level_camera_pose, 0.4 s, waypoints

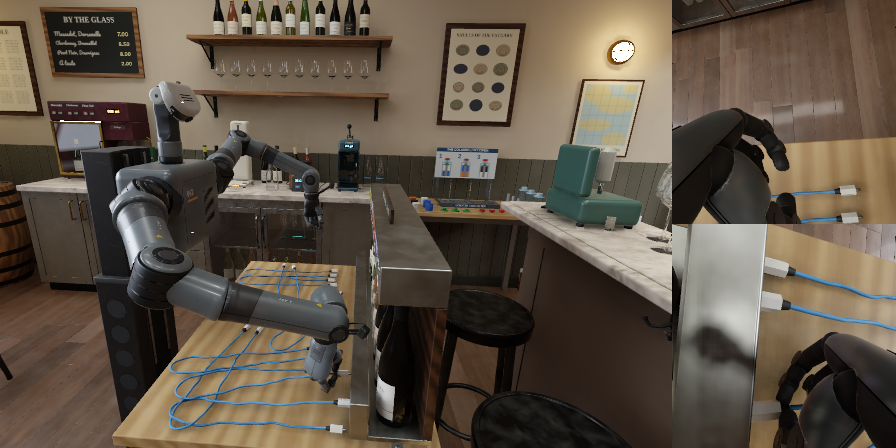R 10 609 743, 32 76 57, -53 64 -56, 0, tips 14 36 107, 24 53 109, 6 45 63, -14 43 56. L -61 453 1474, 32 80 -51, 35 -60 -72, 11, tips 17 -27 107, 26 -65 109, 6 -44 75, -13 -40 67. Base. Camera 636, 1 28 96, 100 -2 0
R502652436532576557447564444000t500500500i500500500m500500500r500500500 L485613619532580449535440428011t500500500i500500500m500500500r500500500 B500500500

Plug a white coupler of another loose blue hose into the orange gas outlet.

R507651436535573559452568445000t505512495i499488493 L485613619532580449536440428011m500501499 B500500499
